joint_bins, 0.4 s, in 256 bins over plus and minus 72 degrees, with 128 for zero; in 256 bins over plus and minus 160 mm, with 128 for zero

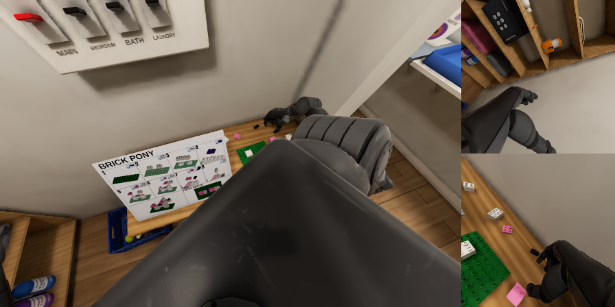R joints -34 34 40 100 66 -61 -25, 241 -527 808, -3 13 -99, 100 -6 -4, 29, tips 15 16 124, 15 77 125, 6 43 74, -10 40 66, -21 39 59. L joints 11 37 -9 123 -16 -62 163, 533 355 1129, 97 -21 13, -25 -88 40, 96, tips 15 12 123, 21 -106 124, 4 -106 125, -13 -107 122, -28 -104 102. Torso joints 364. Base. Head -44 62. Camera 37 -46 1437, 34 -33 -88, -69 -72 0

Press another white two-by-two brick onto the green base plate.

136 118 135 129 105 130 174 76 128 128 128 128 128 128 128 128 128 128 128 128 128 128 128 128 128 128 128 128 128 128 255 128 128 128 128 128 128 128 128 128 128 128 128 128 128 128 128 128 128 128 128 128
